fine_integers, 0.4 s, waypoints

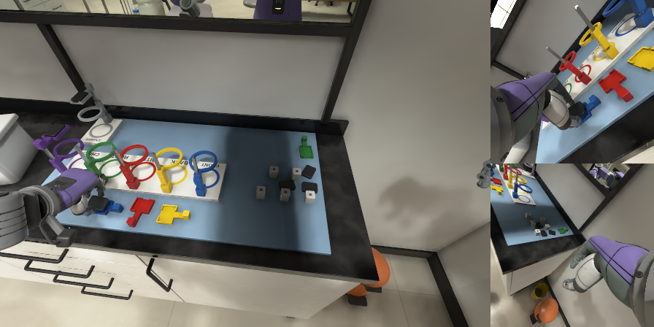R 345 -372 202, 0 0 -100, 84 54 0, 17, tips 15 25 125, 15 69 126, 6 44 74, -10 40 66. L 349 383 44, 18 21 -96, -98 7 -17, 15, tips 15 -25 124, 15 -66 125, 7 -44 66, -10 -42 59. Base. Head 6 49. Camera 106 8 497, 65 7 -75, 10 -99 0
34527,-37160,20153,-15079,-27542,-1,1651,1490,2483,12489,1511,6875,12563,622,4395,7436,-992,4032,6595,34871,38254,4403,-19632,20745,410,1508,1506,-2498,12429,1500,-6575,12518,653,-4437,6596,-997,-4218,5895,0,0,0,1036,8526

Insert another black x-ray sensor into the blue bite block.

34571,-37191,20104,-15104,-27440,-64,1645,1497,2461,12491,1494,6902,12562,615,4391,7425,-990,4032,6605,34892,38595,3746,-19694,20670,470,26,1588,-3215,12269,1626,-5965,12367,640,-4343,6676,-992,-4125,5975,0,-36,3,1021,8499
